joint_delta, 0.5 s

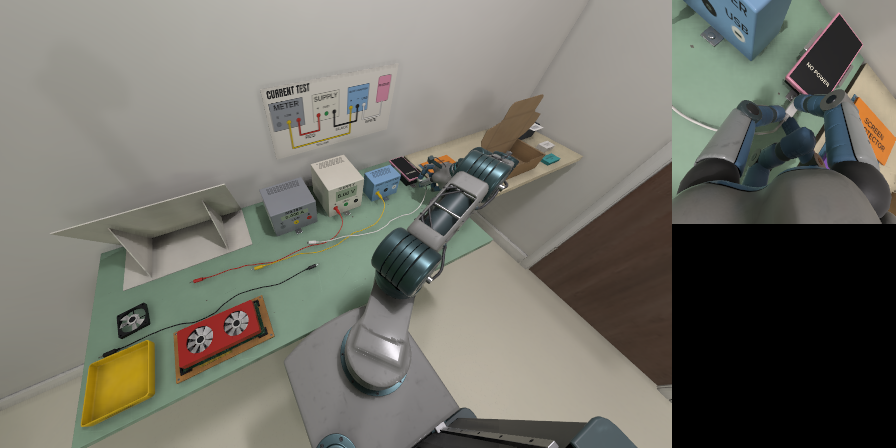R joints 50 25 62 60 -51 40 58, 505 -556 58, 59 9 -81, -1 -99 -12, 0, tips 0 -10 157, 31 0 159, 0 8 156, 24 0 98. Torso joints 591. Base. Head -28 51. Camera 7 128 737, 55 -29 -78, -46 -89 0

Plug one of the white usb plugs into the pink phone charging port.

R509481529467502496510500t500511494i488500495m500486492r500500501 B500500500 E501500
